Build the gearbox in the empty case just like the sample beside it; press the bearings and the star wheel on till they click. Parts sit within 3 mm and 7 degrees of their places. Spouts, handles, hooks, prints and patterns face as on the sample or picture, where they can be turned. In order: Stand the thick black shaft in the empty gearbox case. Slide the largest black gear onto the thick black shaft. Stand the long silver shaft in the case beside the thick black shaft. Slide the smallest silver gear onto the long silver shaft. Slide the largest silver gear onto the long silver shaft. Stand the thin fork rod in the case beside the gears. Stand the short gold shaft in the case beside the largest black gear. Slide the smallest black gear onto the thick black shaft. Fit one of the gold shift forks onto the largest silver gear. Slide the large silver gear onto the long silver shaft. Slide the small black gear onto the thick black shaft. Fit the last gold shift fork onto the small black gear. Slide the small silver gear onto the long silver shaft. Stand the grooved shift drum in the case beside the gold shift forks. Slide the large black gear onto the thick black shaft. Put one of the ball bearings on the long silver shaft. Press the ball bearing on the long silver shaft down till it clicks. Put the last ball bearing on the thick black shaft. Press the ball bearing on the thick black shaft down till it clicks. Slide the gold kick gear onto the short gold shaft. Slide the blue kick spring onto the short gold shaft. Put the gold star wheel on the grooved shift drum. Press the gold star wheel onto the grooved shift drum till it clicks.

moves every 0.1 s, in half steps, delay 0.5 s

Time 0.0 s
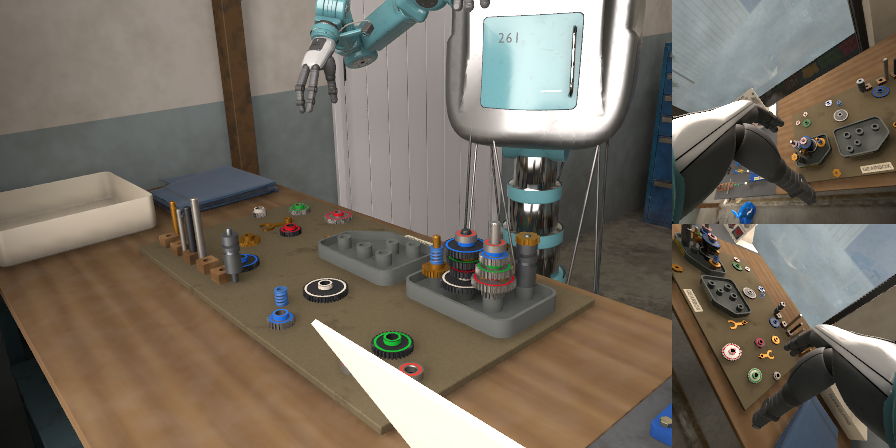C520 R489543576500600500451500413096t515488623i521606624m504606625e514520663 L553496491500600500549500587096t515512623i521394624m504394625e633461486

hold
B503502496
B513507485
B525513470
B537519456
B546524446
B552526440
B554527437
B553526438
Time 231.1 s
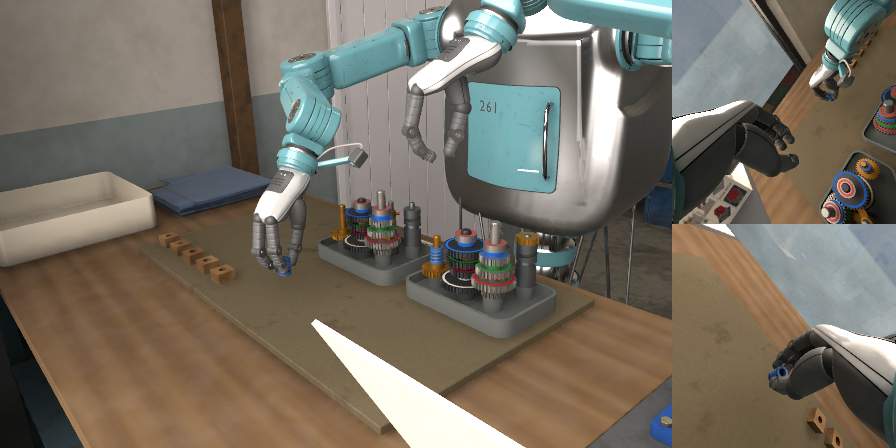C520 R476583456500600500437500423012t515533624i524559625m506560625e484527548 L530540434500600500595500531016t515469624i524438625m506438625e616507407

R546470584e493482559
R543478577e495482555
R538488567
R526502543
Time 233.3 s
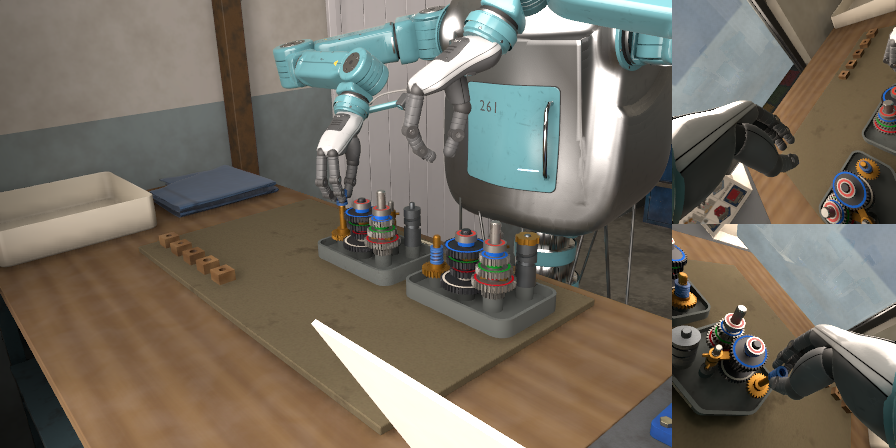C520 R498572496501600496437498423012t515533624i524559625m506560625e478522582 L530540434500600500595500531016t515469624i524438625m506438625e616507407

R500532500
R500540500
R500538500
R500530500
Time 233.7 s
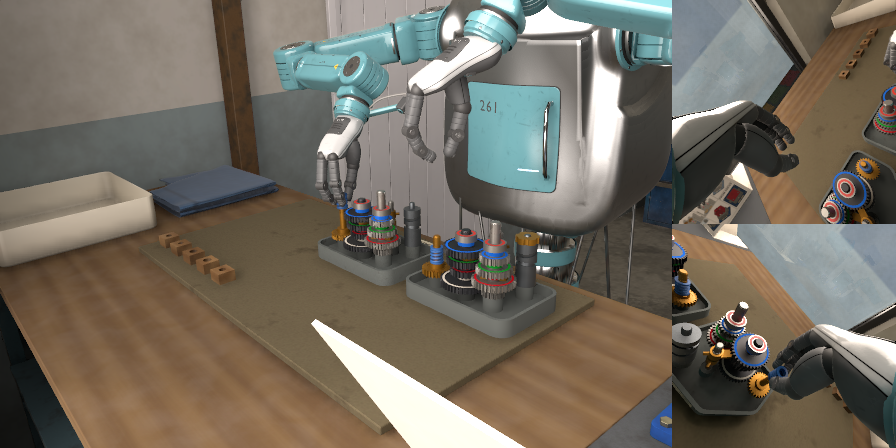C520 R498573496501600496437498423012t515533624i524559625m506560625e478523582 L530540434500600500595500531016t515469624i524438625m506438625e616507407

R500518500
R500508500
hold
hold
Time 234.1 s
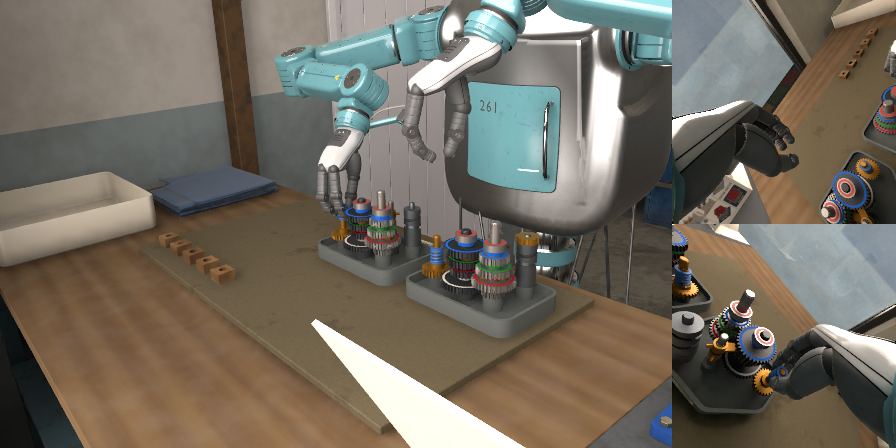C520 R498579496501600497437498423012t515533624i524559625m506560625e479526582 L530540434500600500595500531016t515469624i524438625m506438625e616507407

R500500500t501506499i499496499m500497500
R500498500t500499500i500499500m500499500
Ri500501500m500501500
Rt500499500i500502500m500502500
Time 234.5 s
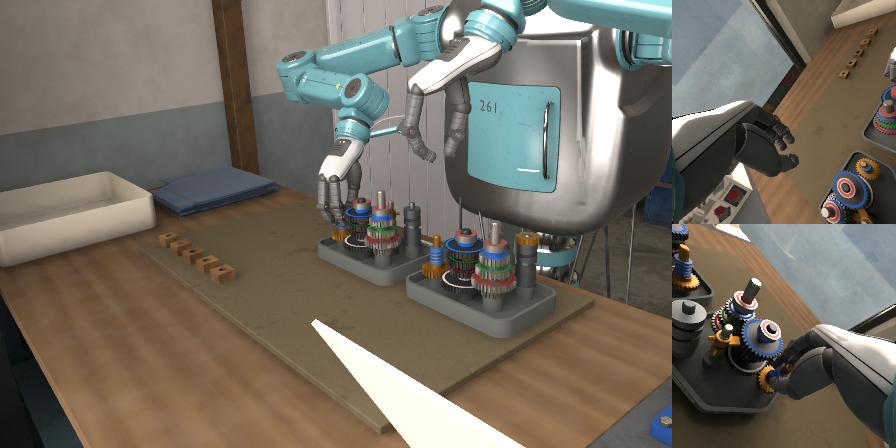C520 R498582496501600496437498423012t515533624i524559625m506560625e479529582 L530540434500600500595500531016t515469624i524438625m506438625e616507407

Rt500499500i500503500m500503500
Rt500498500i500503500m500503500
Rt500493500i500508500m500507500
Rt500494500
hold
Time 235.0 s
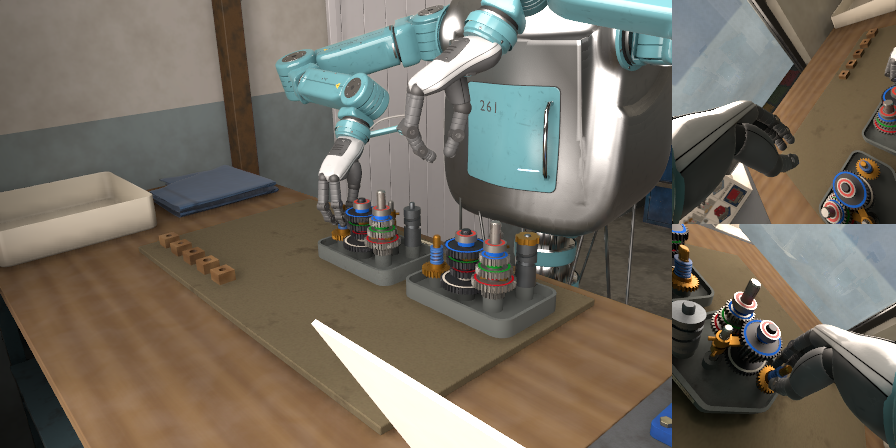C520 R498582496501600497436498423014t515531624i525560626m506561625e479529582 L530540434500600500595500531016t515469624i524438625m506438625e616507407

Rt500498500i499502500
R500490500
R500476500e495480497
R500456500
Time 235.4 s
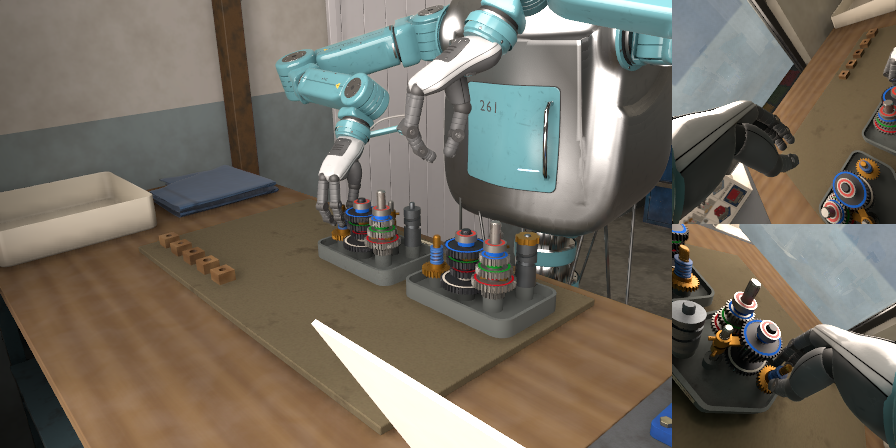C520 R498582496501600497437498423021t515529624i525564626m506565625e479529582 L530540434500600500595500531016t515469624i524438625m506438625e616507407

R500438500
R500430500
R500436500
R500456500
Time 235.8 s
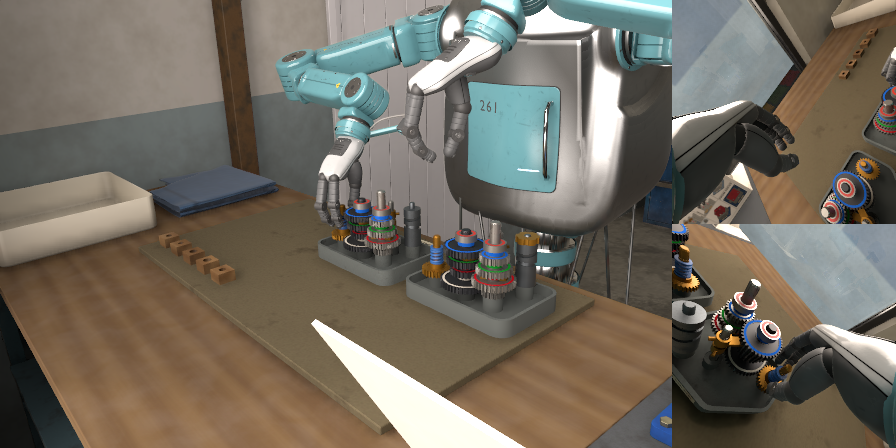C520 R498581496501600497437498423030t515524624i524570626m506570625e479528582 L530540434500600500595500531016t515469624i524438625m506438625e616507407

R500480500
hold
hold
hold
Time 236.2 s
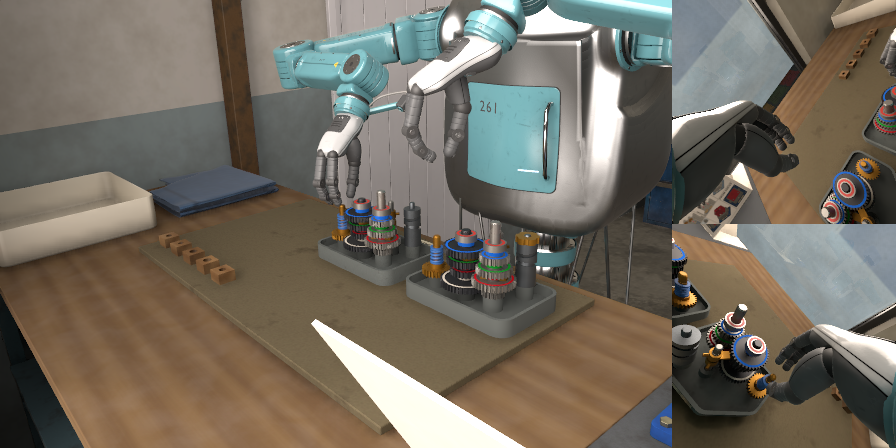C520 R498570496501600496437498423030t515524624i524570626m506570625e478522582 L530539434500600500595500532016t515469624i524438625m506438625e616507407

Rt500496501i500506501m500496498
Rt500485502i498517502m499483486
Rt500473501i496525501m499477470
Rt500469498i495529497m500481460
Rt500477497i494520496m501491465
Ri495511497m501497483
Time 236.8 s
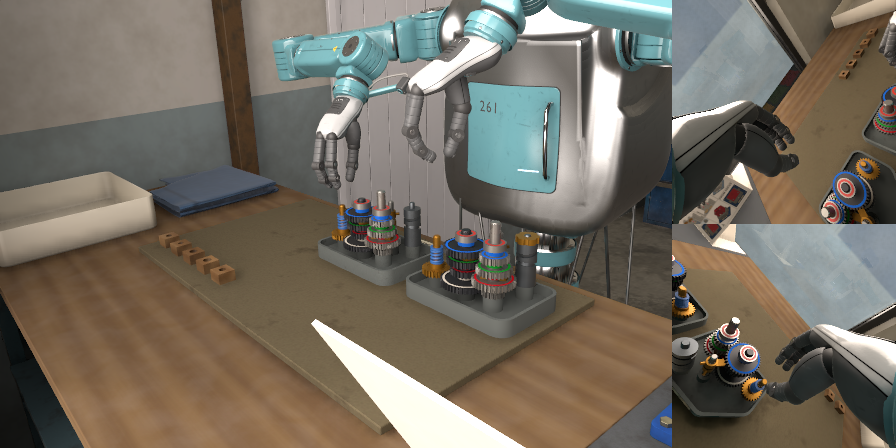C520 R498564496501600496437498423031t515524624i524570626m506570625e477519582 L530540434500600500595500531016t515469624i524438625m506438625e616507407

Rm500498493
Rm500499496
R501496498t500502501i499498501m500500496
R507480497500496500500t501508501i500493501
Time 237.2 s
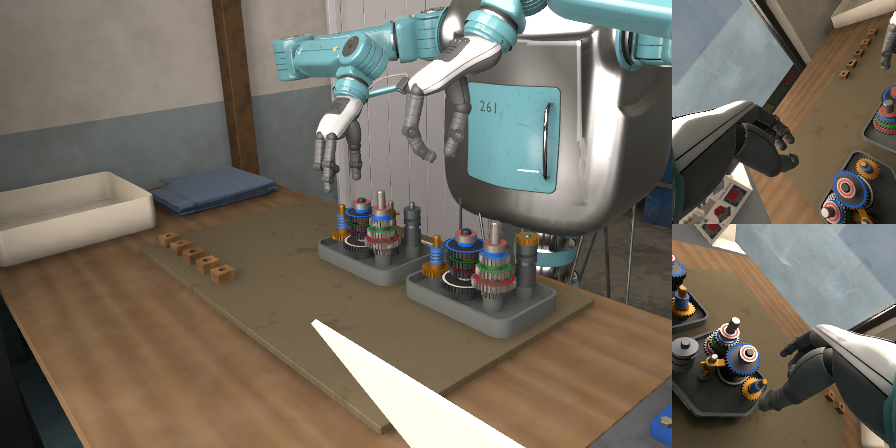C520 R498564496501600496437498423056t515500626i520595627m505546596e477519582 L530540434500600500595500531016t515469624i524438625m506438625e616507407

R515466493500488500500t500511501i500488501
R530470489500478500500t500513501i500488499
R543484484502470501500i500488492
R552498483502464501500i500488485e499492477
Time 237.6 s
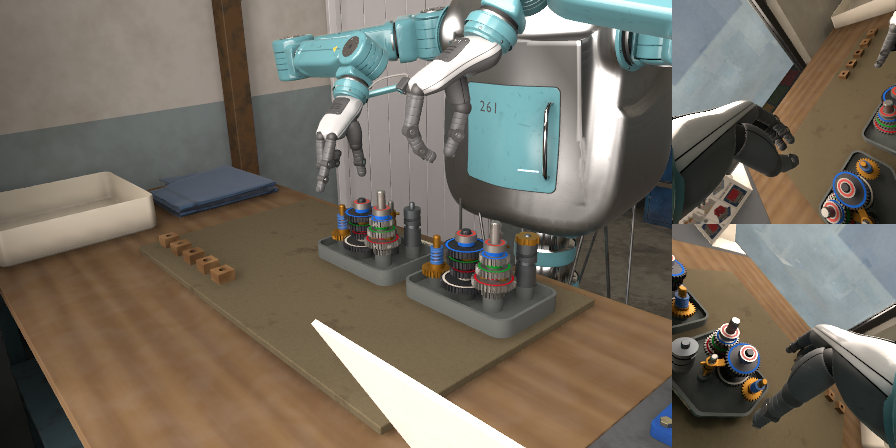C520 R498564496501600496437498423071t515488623i515604624m506543577e477519582 L530540434500600500595500531016t515469624i524438625m506438625e616507407

R553508481500462500500t500501497i501489484
R553516481501462498500t500504493i500495491
R550522482501464498500t500509487i500497496
R550524482502464501500t500511484i500498499
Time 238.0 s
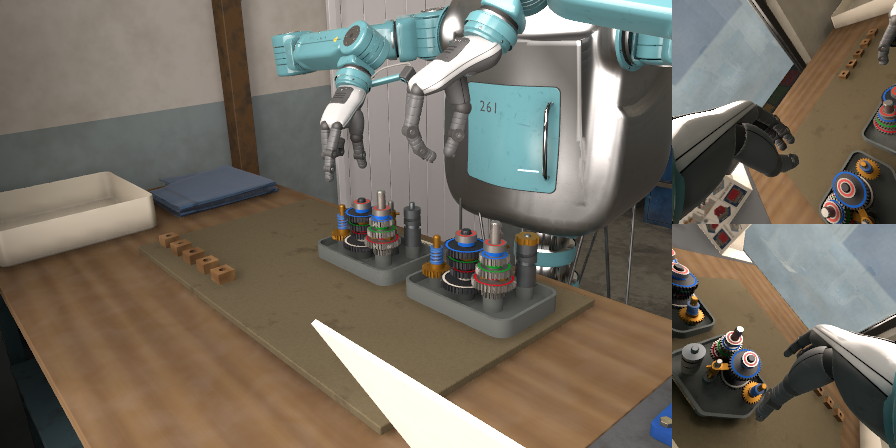C520 R503559495502600497445498416051t515501626i515590625m506544574e477516579 L530540434500600500595500532016t515469624i524438625m506438625e616507407

R552522483500462500500t501509489i500501499
R553522481500462500500t500501501i501496499m500500499
R552524483500464500500t500498500i500499500m501500500
R552524483500464500500t499498500m500500501
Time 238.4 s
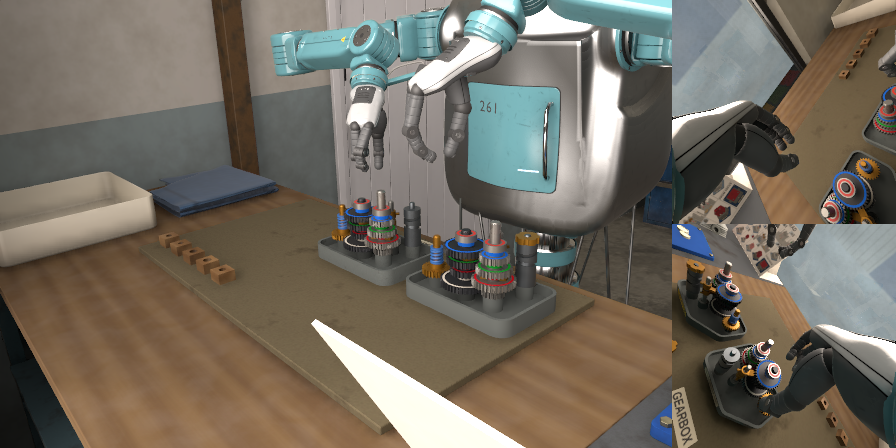C520 R512560491502600498466499406041t515505623i516578609m506544574e477517575 L530540434500600500595500532016t515469624i524438625m506438625e616507407

R553522481500462500500t500503497i500498499m500500499e507506463
R551522480500462500500t500501497i500501500m499500500e508504461
R550522482499464502500t501503497i500501500e509506460
R552524483499464502500t500501500i500499500
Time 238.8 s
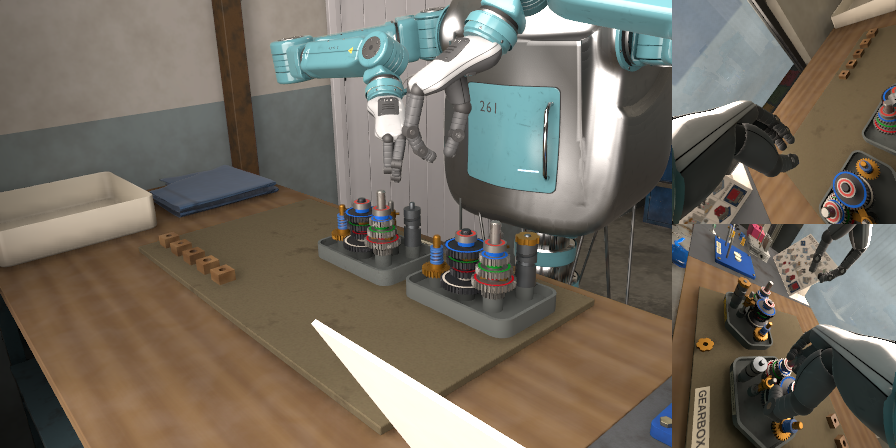C520 R523565487502600499493499400029t516516610i516577608m506544574e477520569 L530540434500600500595500532016t515469624i524438625m506438625e616507407

R552526483500464500500t500501499i500501500
R552532483500462500500t500501499
R552542483500464500500i500501500m501500500
R550558482500464500500
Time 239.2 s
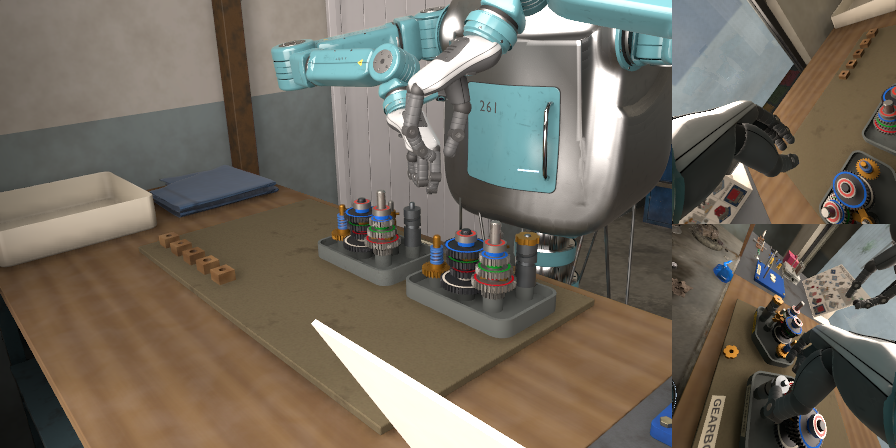C520 R534570484501600500519500402028t515516609i516574607m506544574e479521562 L530539434500600500595500532016t515469624i524438625m506438625e616507407

R546574484500468500500
R531576488499478502500
R516568494499488502500
R506548499
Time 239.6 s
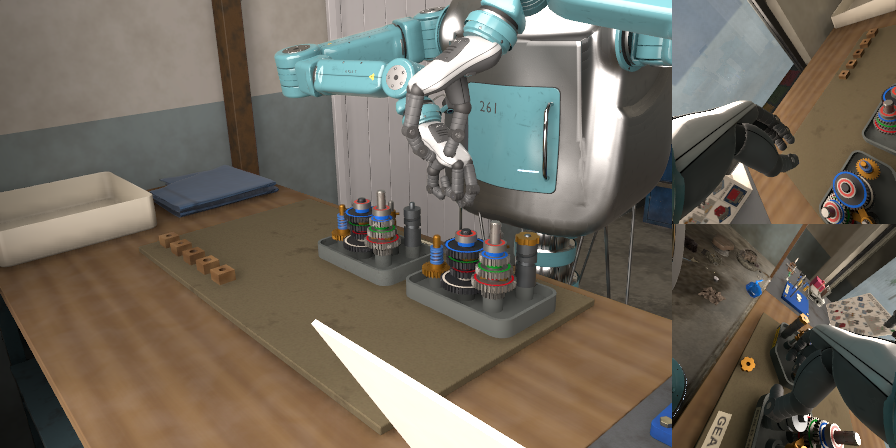C520 R545576480501600500544500410027t516517607i516575607m506543574e481524553 L530540434500600500595500532016t515469624i524438625m506438625e616507407

R502528501
R500512500
hold
hold
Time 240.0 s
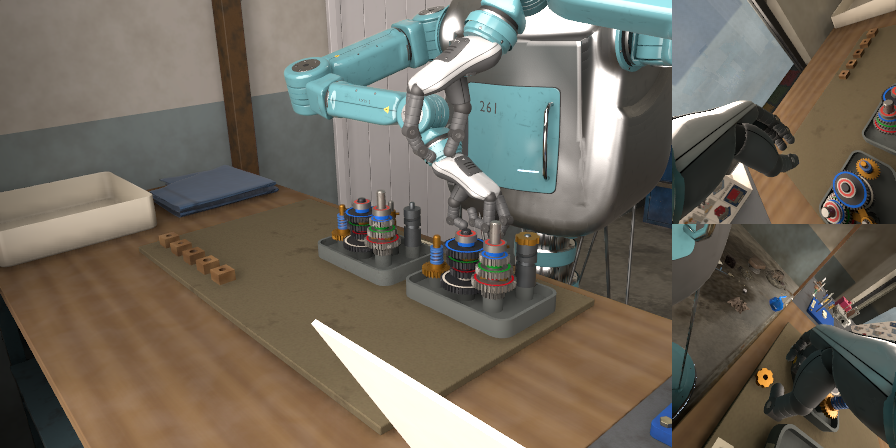C520 R553589477500600500563500422027t516518607i516576607m507544574e486532545 L530540434500600500595500532016t515469624i524438625m506438625e616507407

R500500500
hold
hold
R500512500500498500500t501505500i500495500
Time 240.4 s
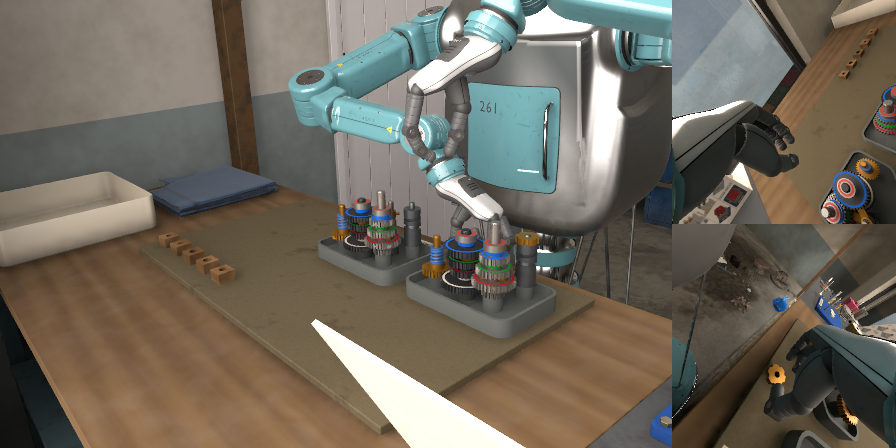C520 R554596477500600500564500424027t516518607i516576607m507544574e488536545 L530540434500600500595500531016t515469624i524438625m506438625e616507407

R500524500e503504500
R500524500i501495500
R498518499i500495500
Rt500501500i500495501
Rt500499500i501495500
Rt500496500i501495500
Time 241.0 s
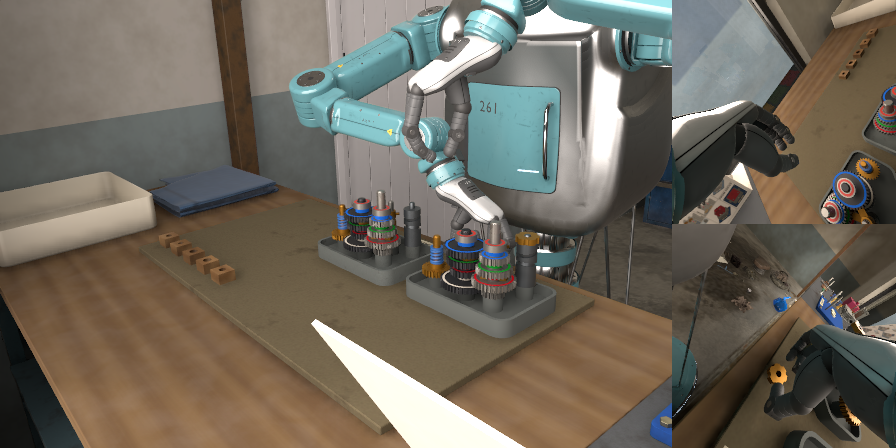C520 R554598477500600500565500424023t516520607i516573607m507544574e488536545 L530540434500600500595500532016t515469624i524438625m506438625e616507407

Ri501495500
Rt500502499i500499499
Rt500507499i500498499m500500498
Rt501510498i501496497m500500497
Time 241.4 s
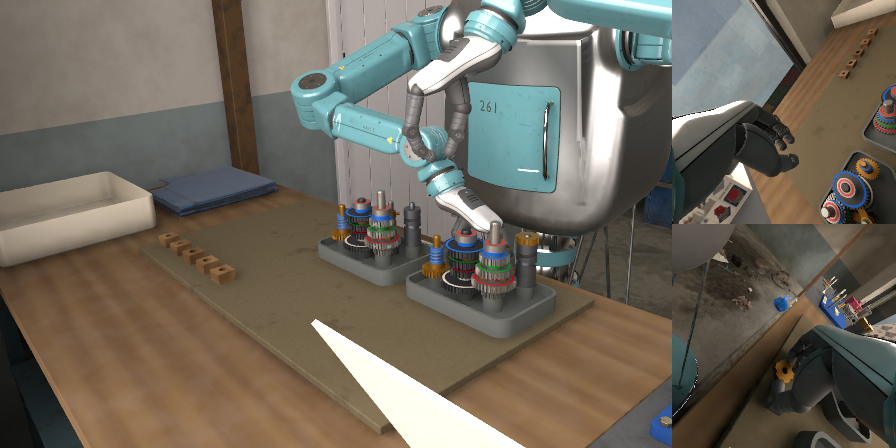C520 R554601476500600500565500424017t517523607i517568608m507544574e489537545 L530540434500600500595500532016t515469624i524438625m506438625e616507407

Ri501494497m500500497
Rt501507498i501493497m500500497
Ri501492497m500500497
Rm500500497
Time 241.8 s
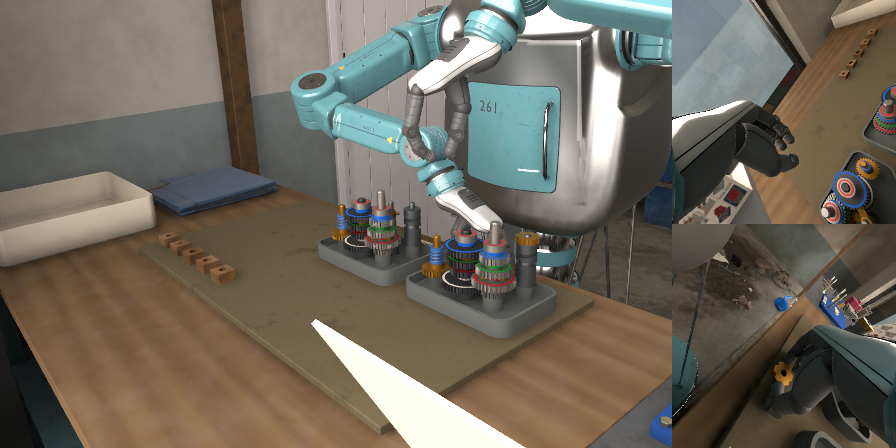C520 R554601476500600500565500424017t517521606i518564607m507543574e489537545 L530540434500600500595500532016t515469624i524438625m506438625e616507407

Ri501492497m500500497
hold
R500492500m500500497
R500480500
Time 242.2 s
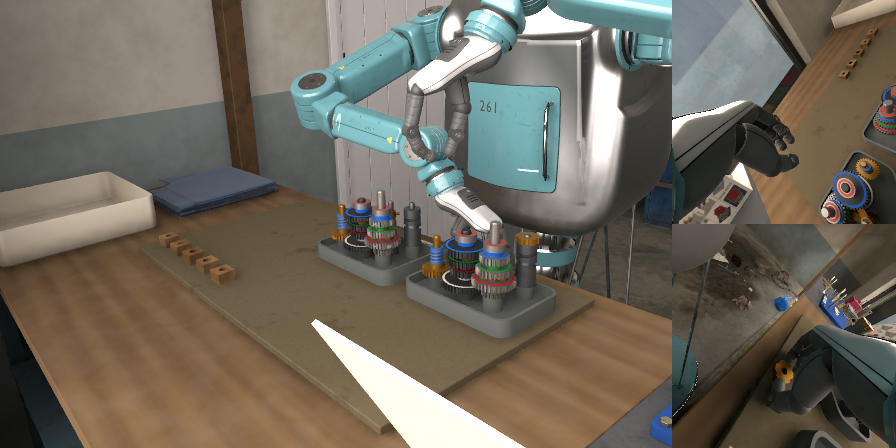C520 R554601477500600500565500424014t517525607i518565607m507544570e489537545 L530540434500600500595500531016t515469624i524438625m506438625e616507407

R494458501500502500500m500500497
R483438503500504500500
R464424506500508500500
R444420509500514500500m500501499
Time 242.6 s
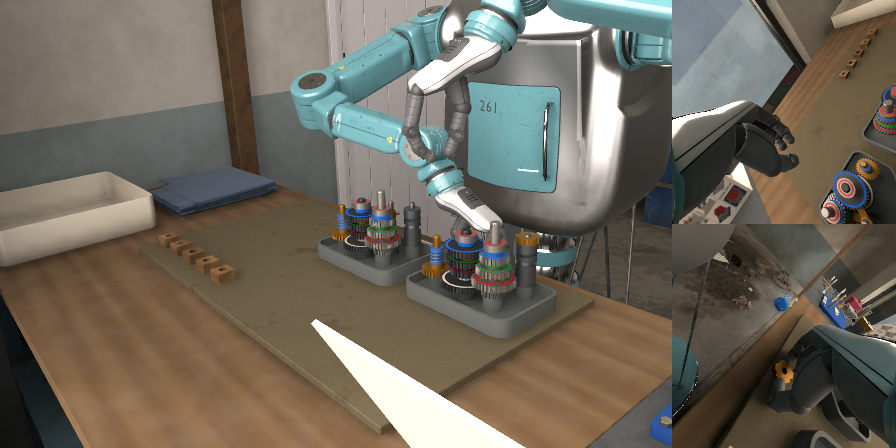C520 R554601477500600500565500424014t517525607i517565608m507544567e489537545 L530540434500600500595500531016t515469624i524438625m506438625e616507407

R430422512500518500500
R422428516500520500500
R422438516501520498500
R426450514501520498500e482458553
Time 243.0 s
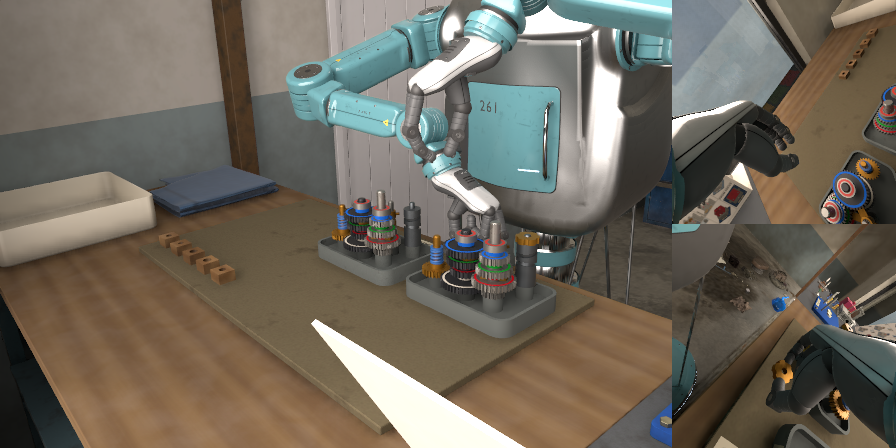C520 R552591477500600500563500423014t517526607i517565608m507544564e487533545 L530540434500600500595500531016t515469624i524438625m506438625e616507407

R443470508500516500500e489472539
R467494506
R485508504502504501500
R494510501
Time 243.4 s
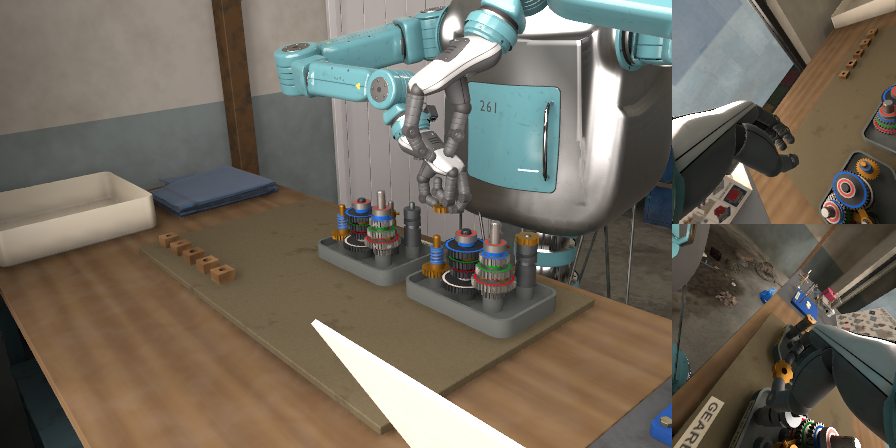C520 R537576480500600500553500415014t517526607i517565608m507545563e481523555 L530540434500600500595500531016t515469624i524438625m506438625e616507407

hold
hold
hold
hold
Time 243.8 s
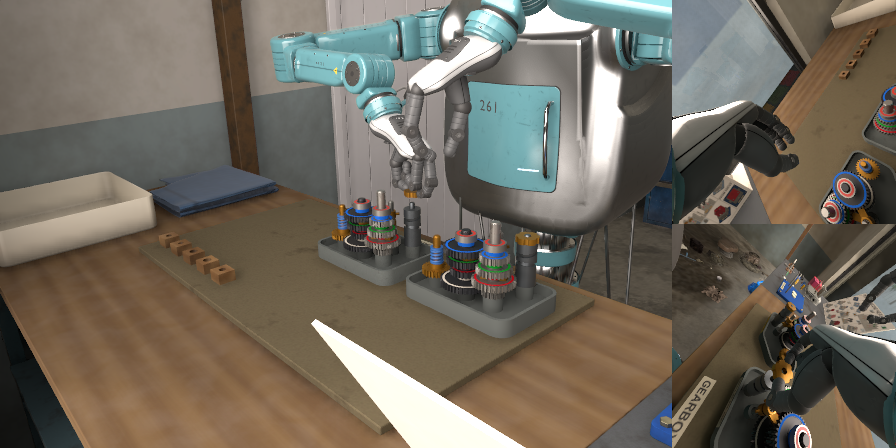C520 R527571482500600500545500411014t517526607i517565608m507545563e478518564 L530540434500600500595500532016t515469624i524438625m506438625e616507407

R500500500
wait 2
R500502500t499505497
R500506500500498500500
R500510500
R500512500
R500512500
R500512500
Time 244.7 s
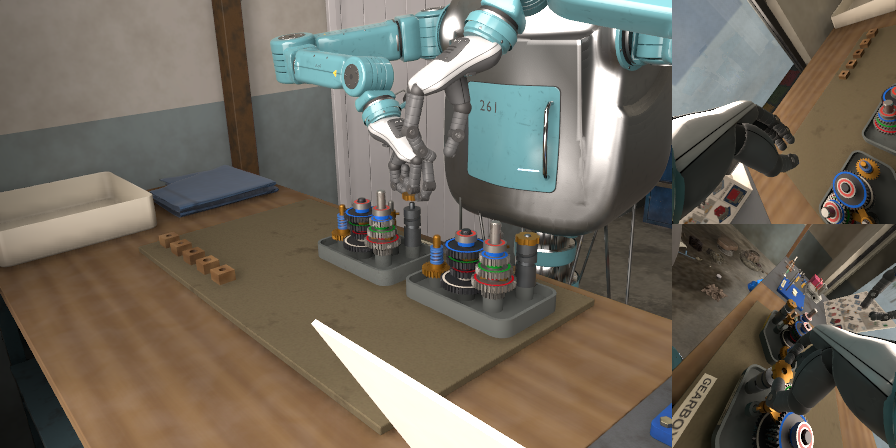C520 R527572482500600500544500410014t517526607i517565608m507545563e478518564 L530540434500600500595500531016t515469624i524438625m506438625e616507407

hold
hold
hold
R500508500
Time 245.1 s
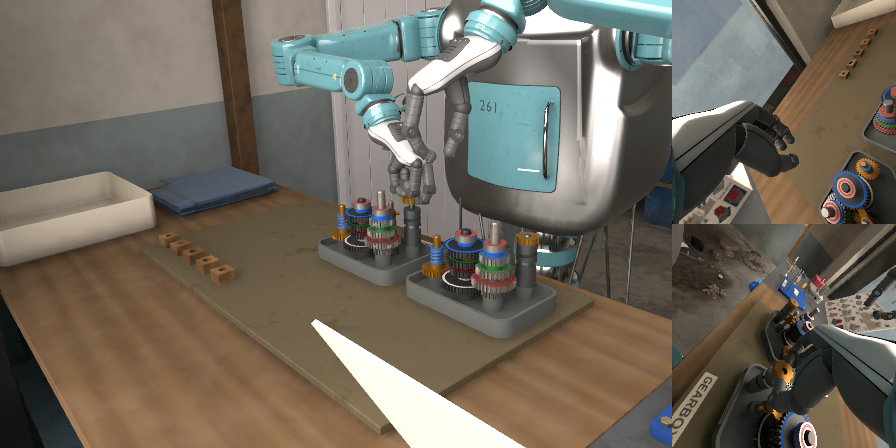C520 R527574482500600500545500411014t516526607i517565608m507545563e478519564 L530540434500600500595500531016t515469624i524438625m506438625e616507407

R499514502
hold
R500504500
hold
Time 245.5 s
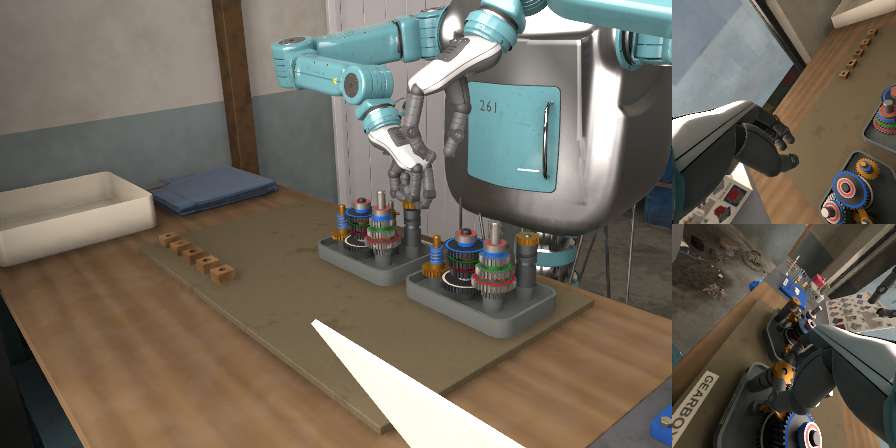C520 R527575482500600501545501411014t516526607i517565608m507545563e478520564 L530540434500600500595500531016t515469624i524438625m506438625e616507407

hold
hold
R500502500t501504498i501494498
R500500500t500501499i500498499
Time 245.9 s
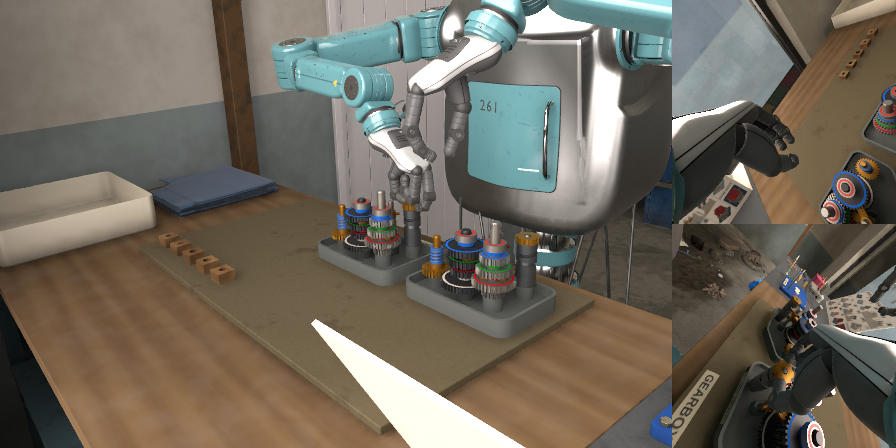C520 R527576482500600500545500411014t516526607i517565608m507545563e478521564 L530539434500600500595500531016t515469624i524438625m506438625e616507407

R500498500t500499500i500501500
Rt500498500i500501500
Rt500497500i500502500
R500496500i500502500
R500488500t499496500i499503500
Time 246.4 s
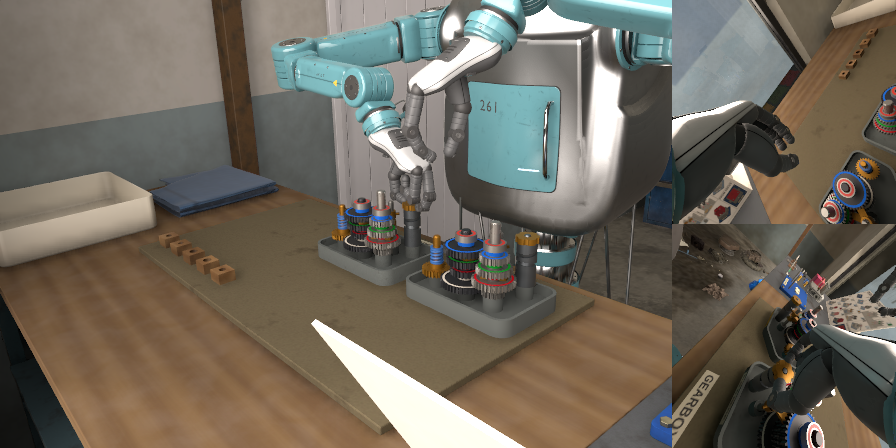C520 R527576482500600500545500411014t516526607i517566608m507545563e478521564 L530540434500600500595500532016t515469624i524438625m506438625e616507407

R500480500t500499500i500504500m500499504
Ri500503500m500500506
R499494502t501501500m500500506
Rm500500506
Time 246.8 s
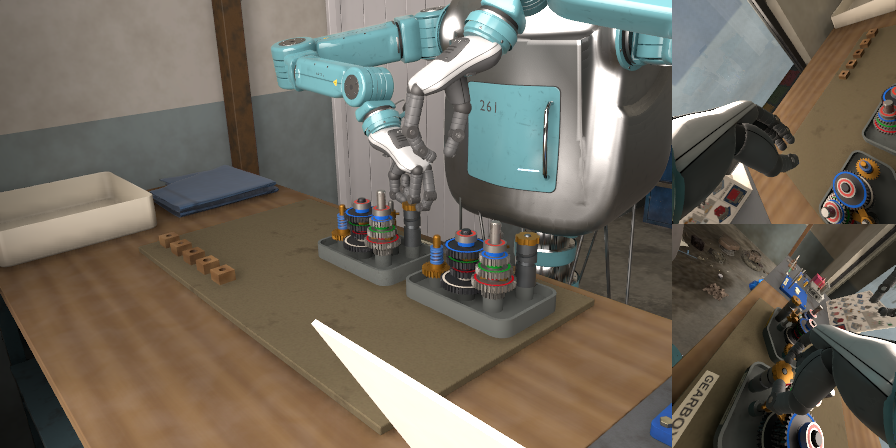C520 R527576482500600500545500411018t516523607i517568608m507545563e478521564 L530540434500600500595500532016t515469624i524438625m506438625e616507407

R500500500m500499505
Rm500499504
Rt501506500i500494500
R500500503t501511500i501489500
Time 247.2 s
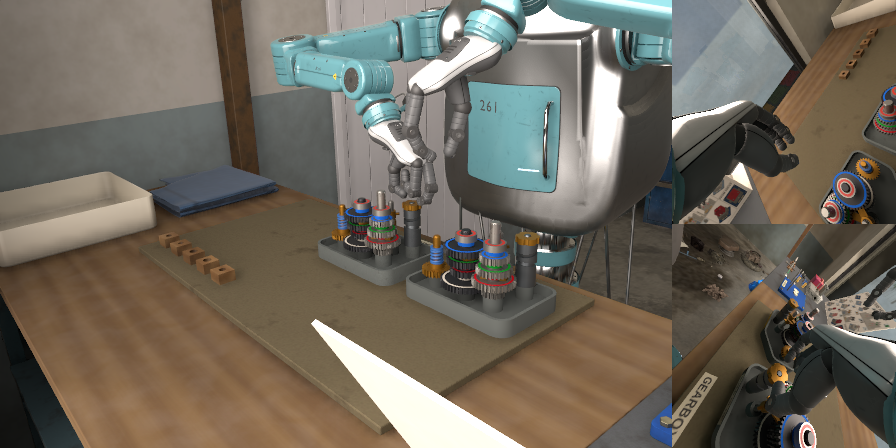C520 R527573482500600500545500411021t516522607i517572608m507544567e478519564 L530540434500600500595500531016t515469624i524438625m506438625e616507407

Rt501503499i500499499
Rt500502498i500498498m500500499
Rt500498500i500496500m500500501
Rt500505501i500496501
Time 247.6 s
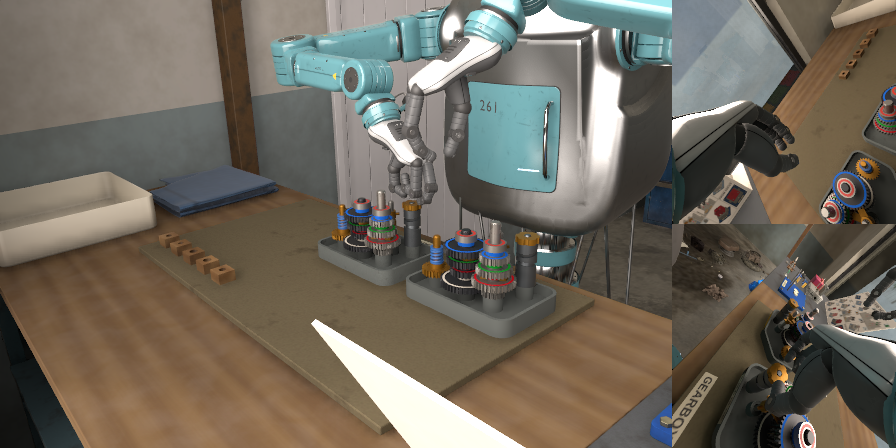C520 R527573482500600500545500411019t516523607i517571608m507543573e478519564 L530540434500600500595500532016t515469624i524438625m506438625e616507407

Rt500503501i500496501
Rt500504500i500497500
R500502500
R500504500t500502500
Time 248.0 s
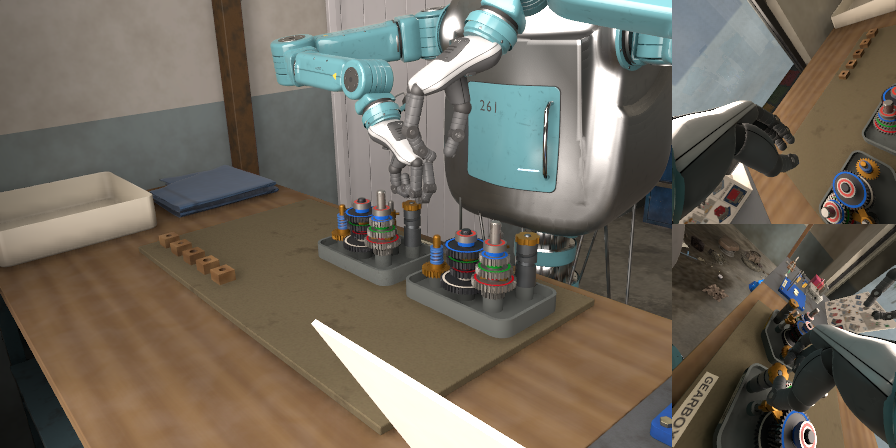C520 R527573482500600500545500411011t517528606i518565607m507543573e478519565 L530540434500600500595500531016t515469624i524438625m506438625e616507407

R500508500t501499499i501498499m500501500
R499512502t501502498i501495498m500500498
R499514502t501500500i500499500m499500500
R498518503t500502500i500499500m500500499
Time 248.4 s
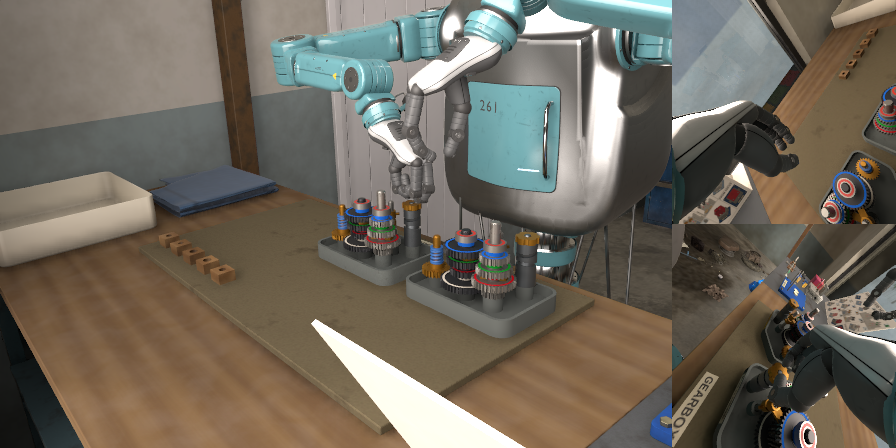C520 R527573482500600500545500411004t517532607i518560608m507543574e478519565 L530540434500600500595500532016t515469624i524438625m506438625e616507407

R498524503t500504499i500498500m500500497
R497532505t500503499
R495534507m500500497
Rt501500502m500500497
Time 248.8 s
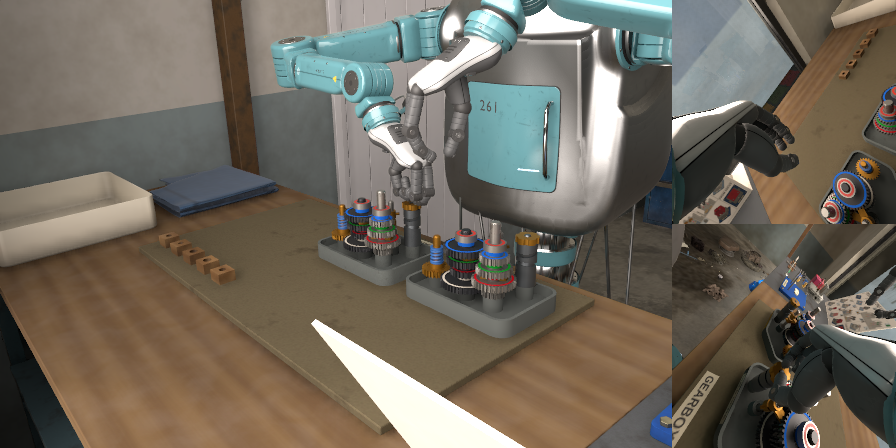C520 R527575482500600500545500411002t518534605i519557606m507543573e478520565 L530540434500600500595500532016t515469624i524438625m506438625e616507407

R495530507i500499502m500500497
Rm500500497
hold
R495528507m500501498
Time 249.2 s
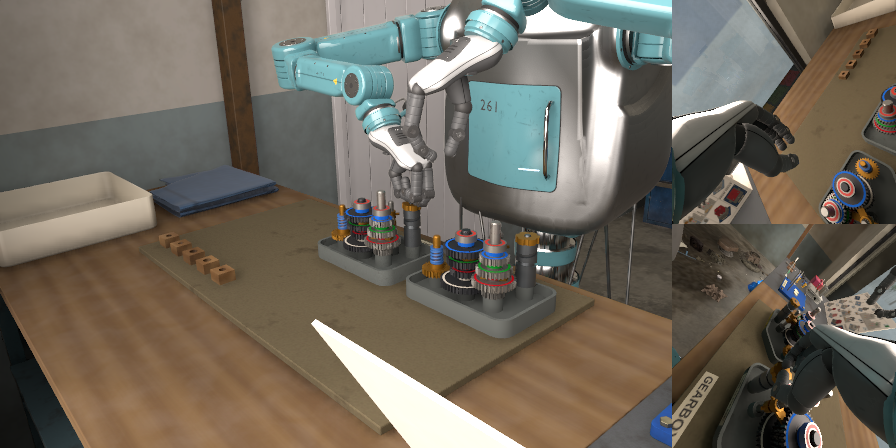C520 R527575482500600499545499411000t517536603i519557605m507543571e478521565 L530539435500600500595500531016t515469624i524438625m506438625e616507407

R497516505m500501499
R498504503
R497494500
R498488499i500498501
R500488500t500498501i499504502m500500506
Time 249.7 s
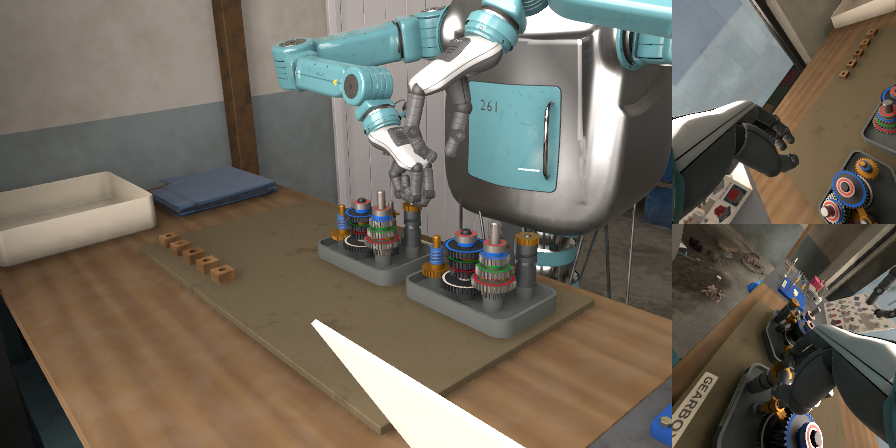C520 R527575482500600498545498411000t517536603i519557604m507543567e478521565 L530540434500600500595500532016t515469624i524438625m506438625e616507407

hold
Ri499503501m500500503
Rm500500502
Rm500500502
